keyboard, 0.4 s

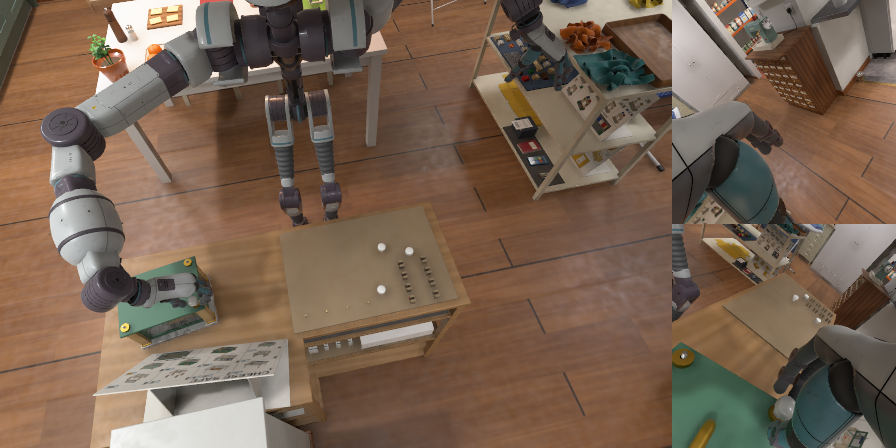R -451 1027 379, 0 100 -2, 94 1 34, 33, tips 21 31 153, 34 84 154, 9 85 155. L 572 800 979, 1 100 1, -96 1 27, 119, tips 22 14 152, 30 -130 154, 6 -130 154. Base. Camera 1210, -3 86 52, 100 4 0

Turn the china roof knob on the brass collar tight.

R> d1 i1 q22
